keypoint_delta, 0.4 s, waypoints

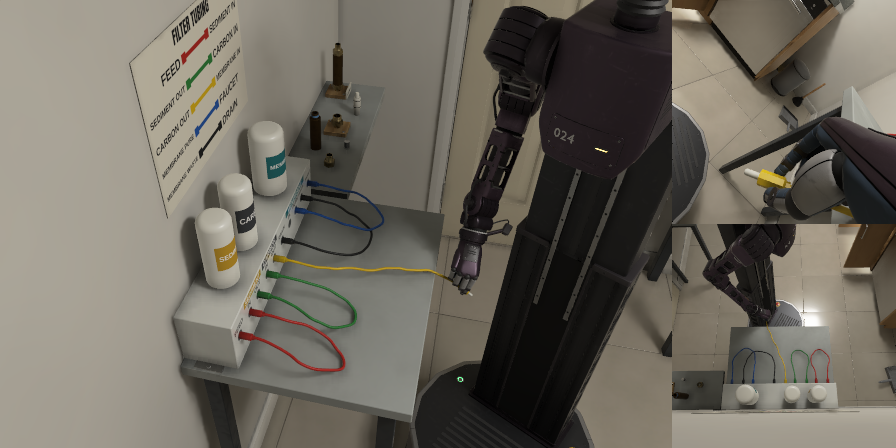R 302 1068 973, -14 99 3, -18 0 -98, 4, tips 13 27 104, 13 51 105, 5 36 62, -8 34 55, -18 33 50. Base. Camera 1851, 0 67 75, 100 0 0

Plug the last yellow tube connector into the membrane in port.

R501500499499500496501500505t503526488i504476488m501500495r500500496l501500497 B500500500
